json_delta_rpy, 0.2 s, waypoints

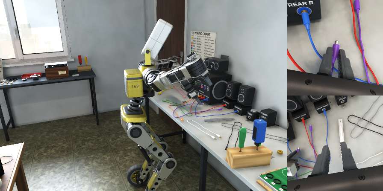R 412 -173 276, 57 0 -82, -1 -100 0, 23. L 457 52 47, 56 -15 -82, -26 -96 0, 12. Base. Camera -253 -1503 698, 16 93 -33, 98 -18 -4

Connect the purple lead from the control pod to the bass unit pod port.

{"right": {"position": {"x": 67.4, "y": 79.6, "z": -105.6}, "rotation": {"roll": 0.2, "pitch": -0.2, "yaw": 0.9}}, "left": {"position": {"x": -17.8, "y": 42.6, "z": 43.8}, "rotation": {"roll": -0.1, "pitch": 0.0, "yaw": 11.8}, "grip": 0.00}}
